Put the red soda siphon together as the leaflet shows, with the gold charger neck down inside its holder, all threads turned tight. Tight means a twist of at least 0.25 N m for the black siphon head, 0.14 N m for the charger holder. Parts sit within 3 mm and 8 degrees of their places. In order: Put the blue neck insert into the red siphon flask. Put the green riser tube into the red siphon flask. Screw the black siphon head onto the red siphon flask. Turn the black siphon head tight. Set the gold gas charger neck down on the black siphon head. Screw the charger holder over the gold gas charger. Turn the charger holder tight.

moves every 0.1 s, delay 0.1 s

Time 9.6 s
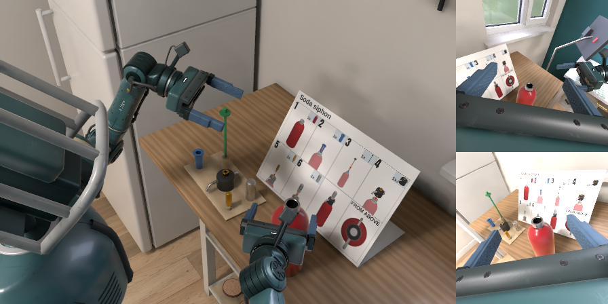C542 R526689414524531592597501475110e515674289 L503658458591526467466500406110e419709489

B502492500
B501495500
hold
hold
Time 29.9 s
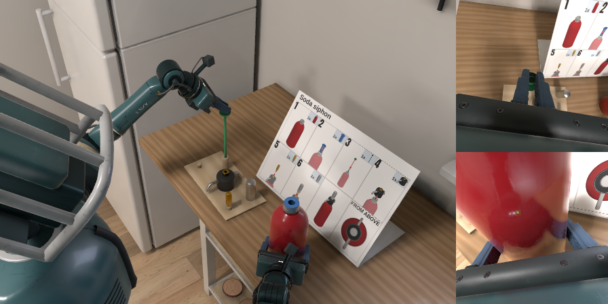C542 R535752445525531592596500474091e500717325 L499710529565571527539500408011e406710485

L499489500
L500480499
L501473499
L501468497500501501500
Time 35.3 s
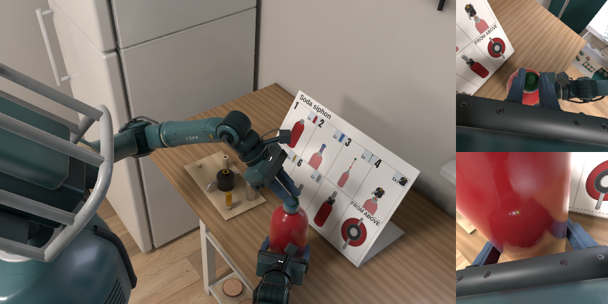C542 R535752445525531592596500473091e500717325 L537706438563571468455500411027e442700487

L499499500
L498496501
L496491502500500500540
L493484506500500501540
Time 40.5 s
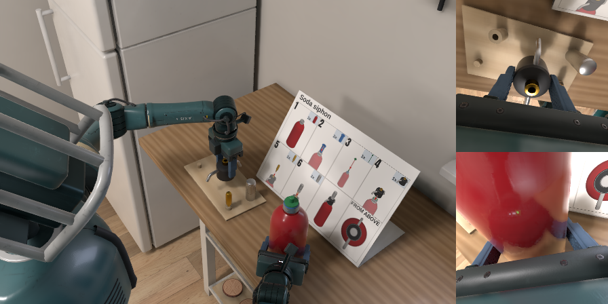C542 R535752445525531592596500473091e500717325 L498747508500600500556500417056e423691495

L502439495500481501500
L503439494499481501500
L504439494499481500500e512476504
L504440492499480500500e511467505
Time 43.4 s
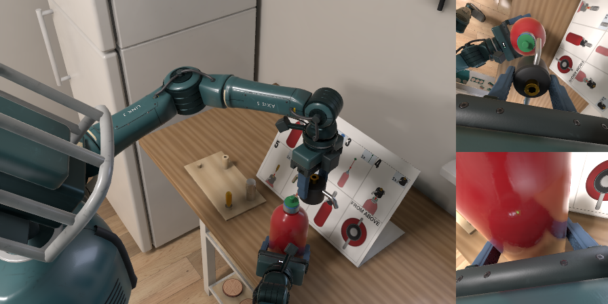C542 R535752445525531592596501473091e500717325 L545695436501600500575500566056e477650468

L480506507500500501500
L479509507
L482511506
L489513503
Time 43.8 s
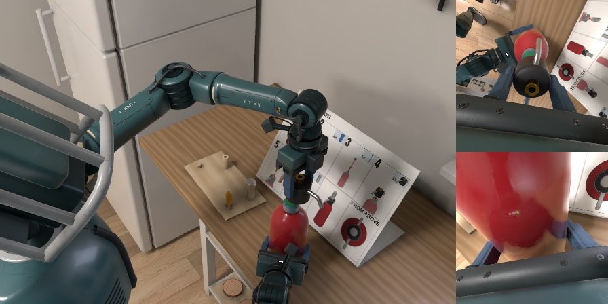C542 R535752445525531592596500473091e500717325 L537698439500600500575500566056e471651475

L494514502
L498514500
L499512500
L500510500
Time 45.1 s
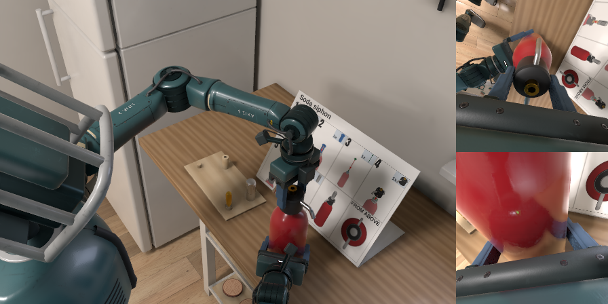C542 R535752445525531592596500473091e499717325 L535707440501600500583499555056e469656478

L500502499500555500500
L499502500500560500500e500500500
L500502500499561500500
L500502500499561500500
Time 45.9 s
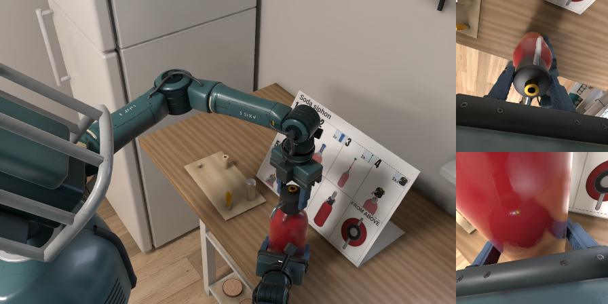C542 R535752445525531592596500473091e499717325 L535707440500600501545501411056e470658477

L500502500499561500500
L500502499499561500500e500501500
L499502499499561500500
L499502499499561500500
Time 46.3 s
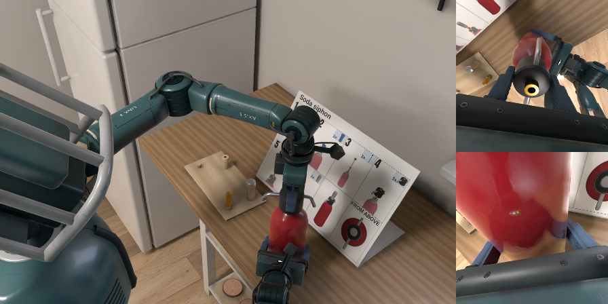C542 R535752445525531592596500473091e499717325 L535707440500600502459501409056e470658477

L499502500499561500500
L499502500499561500500
L499502500499560501500
L499502500499560501500
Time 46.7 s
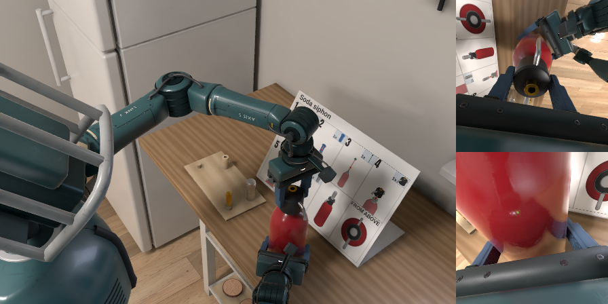C542 R535752445525531592596500473091e499717325 L535707440501600502407502464056e470659478

L498502500499561501500e499500501
L498501501499561501500
L498501501500562501500
L499502501500561501500
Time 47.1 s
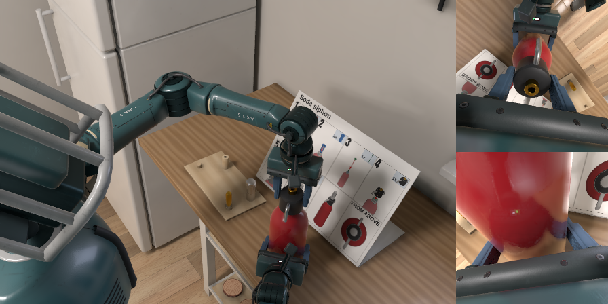C542 R535752445525531592596500473091e499717325 L535707440501600501413501548056e470659478

L499502500500561500500
L499502501500561500500
L499502501500559500500
L499501501500549500500
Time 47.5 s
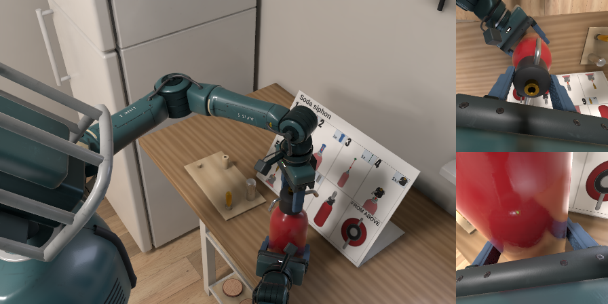C542 R535752445525531592596500473091e499717325 L535708440501600500483500598056e469661478

L499501500500535500500
L499501500500520500500
hold
L500501500
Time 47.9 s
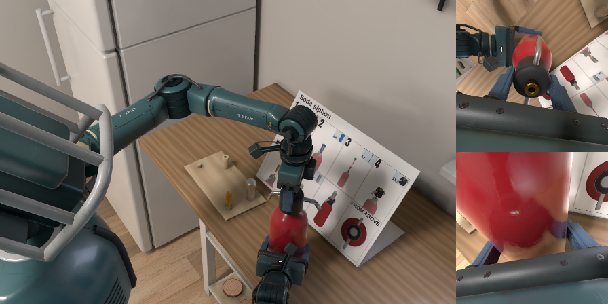C542 R535752445525531592596500473091e499717325 L535708440501600500536500593056e469661478

hold
L500500500500500500500
hold
hold
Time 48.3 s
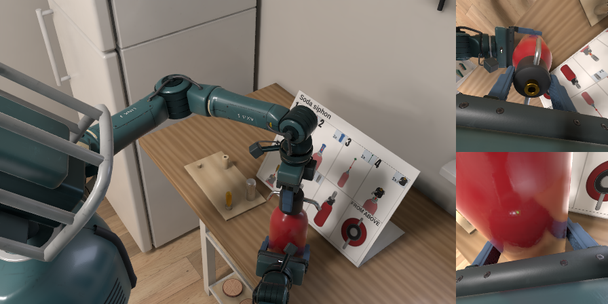C542 R535752445525531592596500474091e499717325 L535708440501600500537499593056e469661478

hold
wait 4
L500500500500500500512
hold
hold
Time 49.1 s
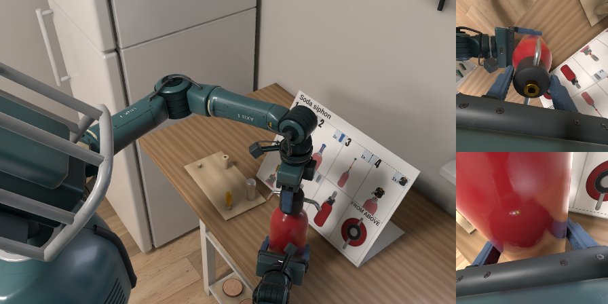C542 R535752445525531592596501473091e500717325 L535708440501600500537500593067e469661478

hold
hold
L500498500500491501500
L500496500499477501500
L500492500499461501500
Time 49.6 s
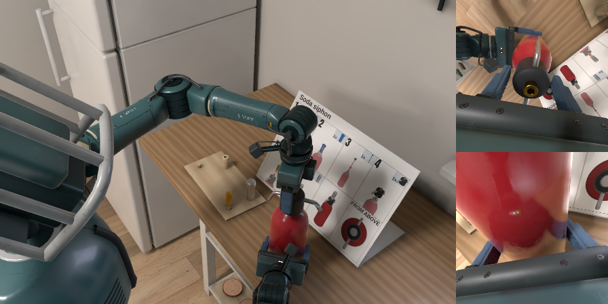C542 R535752445525531592596501473091e500717325 L535707440500600500528500596068e470661478

L500489500500449501500
L500489500500442501500
L500493500500441501500
L500496501500440501500
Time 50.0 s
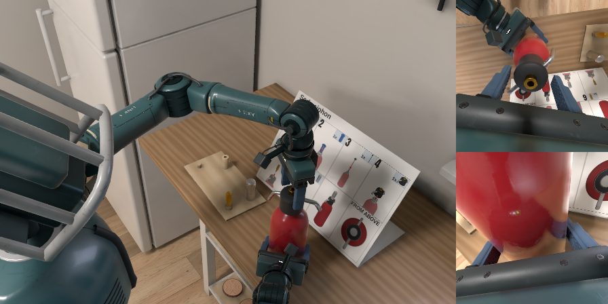C542 R535752445525531592596501473091e500717325 L535703440500600500466500594068e470659478

L500499500500440501500
L500500500500440501500
L500500500500440501500
L500500500500440501500e499494500
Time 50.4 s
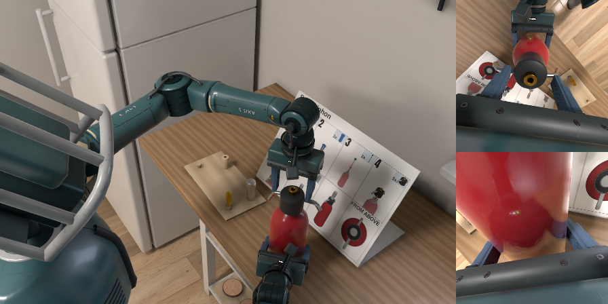C542 R535752445525531592596501473091e500717325 L535703440500600500403500523068e470659477

L500500500500441501500
L500500500500440501500
L500500500500440501500
L500500500500441501500
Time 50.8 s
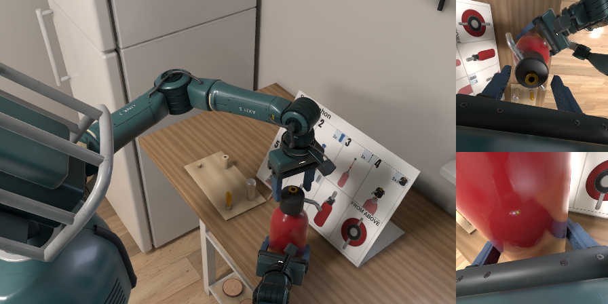C542 R535752445525531592596501473091e500717325 L535703440499600500420500440068e470657477

L500500499500441501500
L500500499500440501500
L500499500500440501500
L500500500500440501500
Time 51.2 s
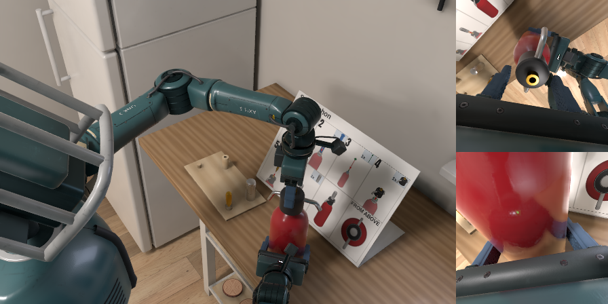C542 R535752445525531592596501473091e500717325 L535703440499600500483500401068e470657477

L500500500500440501500
L500500500500440501500
L500500500500440501500
L500500500500440501500
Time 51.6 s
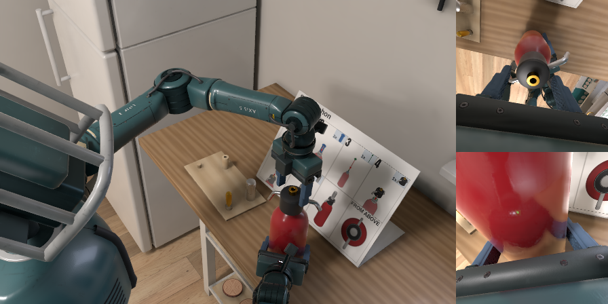C542 R535752445525531592596501473091e500717325 L535703440499600499573500431068e470657477

L500500500500441501500
L500500500500441501500e499494500
L500501500500440501500
L500506500500446501500
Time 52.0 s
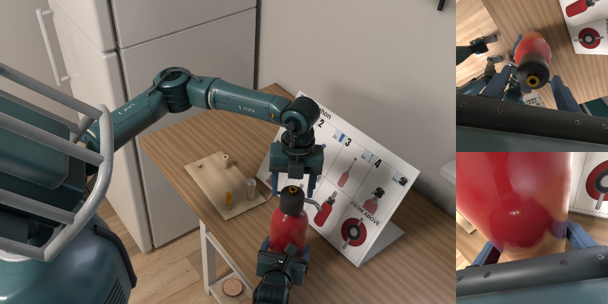C542 R535752445525531592596501473091e500717325 L535703440500600499600500500068e469655478

L500514499500455501500
L500515500500469501500
L500510500500483501475
L500504500500492500500
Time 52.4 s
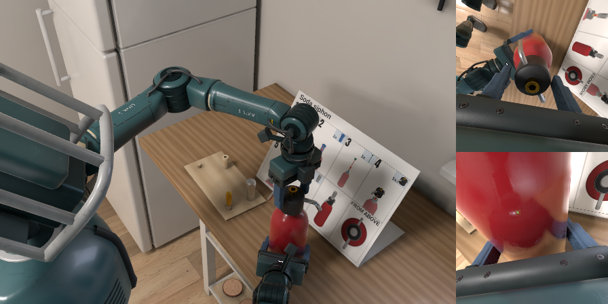C542 R535752445525531592596501473091e500717325 L535707440500600500577500563067e469657478

hold
hold
hold
L500500500500510500500
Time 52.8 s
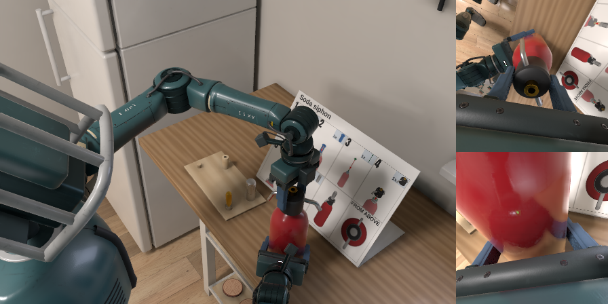C542 R535752445525531592596500473091e500717325 L535708440500600500575500567056e469657478

L500500500500524500500
L499500500500539499500
L499501500500551499500
L500501500500559499500
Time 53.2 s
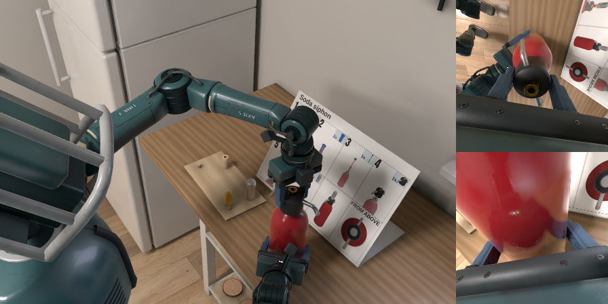C542 R535752445525531592596500473091e499717325 L535708440500600500592500540056e469657478

L500501499500561499500
L500501499499561499500
L499501500499561499500
L500501500499561499500e500498500
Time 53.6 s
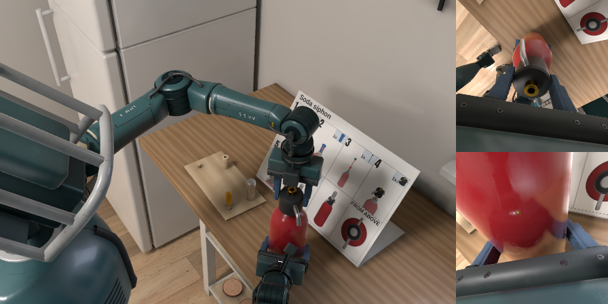C542 R535752445525531592596500473091e499717325 L535708440499600500584500446056e470659478

L500501500500561499500
L500501499499561499500
L499501500499561499500
L499501500499561500500
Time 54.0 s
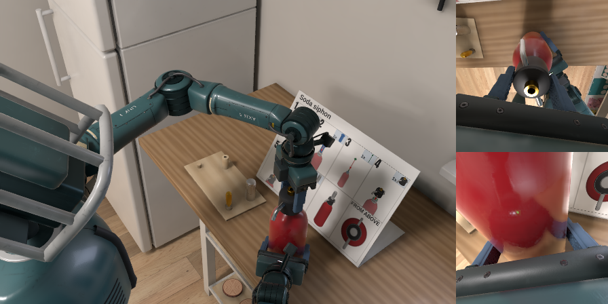C542 R535752445525531592596499474091e499717325 L535708440499600501511501401056e470658477

L500501500498561500500
L500501500498561500500
L499501499498561500500
L499501499499561500500
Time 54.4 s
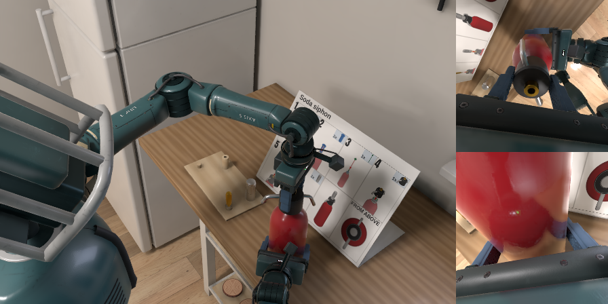C542 R535752445525531592596500473091e499717325 L535708440500600502430502429056e470660478

L499501500499561501500
L499501500499561501500e500499500
L499501500499561501500
L498501500500561501500
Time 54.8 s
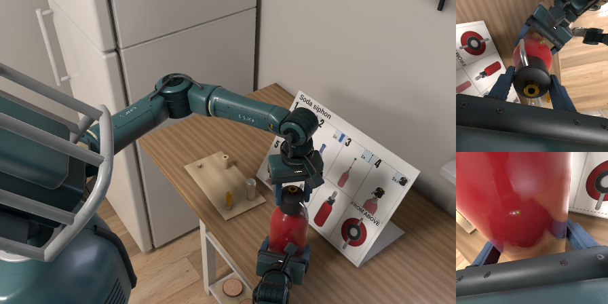C542 R535752445525531592596500473091e499717325 L535708440501600501400501510056e470660478

L499501501500561501500
L499501501500561500500
L499501501501561500500
L499501500501561500500
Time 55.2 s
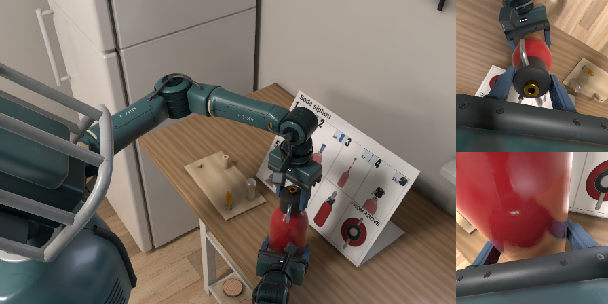C542 R535752445525531592596500473091e499717325 L535708440501600500445501583056e469661478

L500501500501561500500
L500501500500554500500
L500500500500542500500e501497499
L500500500500526500500
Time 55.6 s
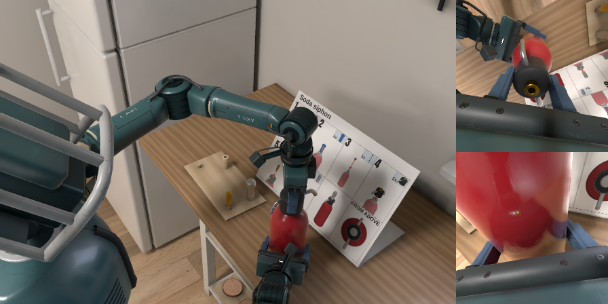C542 R535752445525531592596500473091e499717325 L535709440501600500516500599056e470662478

L500500500500511500500
hold
hold
L500500500500500500512
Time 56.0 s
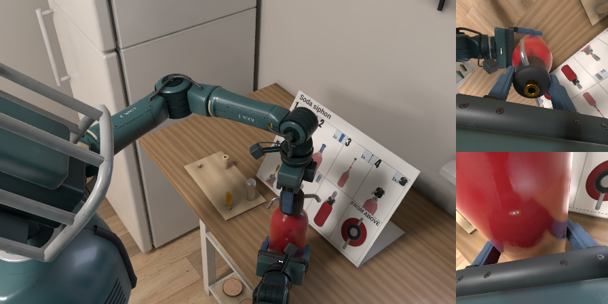C542 R535752445525531592596500473091e499717325 L535709440501600500538500592056e470661478

hold
hold
hold
L500499500500497500500
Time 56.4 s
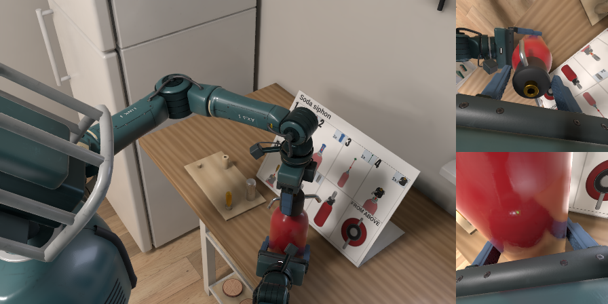C542 R535752445525531592596501473091e500717325 L535709440501600500538500592068e470661478

L500497500500484500500
L500493500500469501500
L500490500500455501500
L500489500500446501500
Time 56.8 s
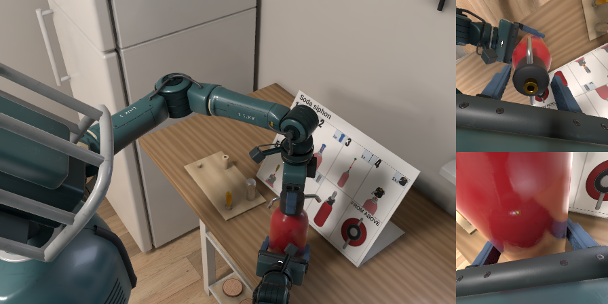C542 R535752445525531592596501473091e500717325 L535706440500600500499500600068e470660478

L500490500500442501500
L500493500500441501500
L500497500500441500500
L500499500500442500500
